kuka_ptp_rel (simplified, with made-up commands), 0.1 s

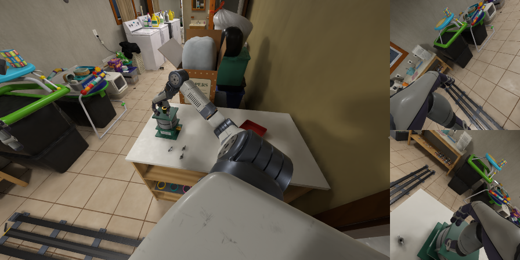R joints 22 47 11 95 62 -90 -22, 536 -455 216, 0 0 -100, 92 40 0, 36, tips 16 21 125, 23 72 125, 6 72 125, -10 40 66, -21 39 59. L joints 93 12 -67 83 55 -98 61, 625 -5 405, 0 0 -100, -100 0 0, 96, tips 15 12 123, 21 -106 124, 4 -106 125, -13 -107 122, -28 -104 102. Torso joints 788. Base. Head -58 46. Camera 92 -69 661, 37 -60 -72, -85 -52 0

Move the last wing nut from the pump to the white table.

R: PTP_REL {A1 5.54, A2 0.18, A3 -3.20, A4 -6.79, A5 0.20, A6 0.22, A7 -4.64}
R: GRIP(35.7)
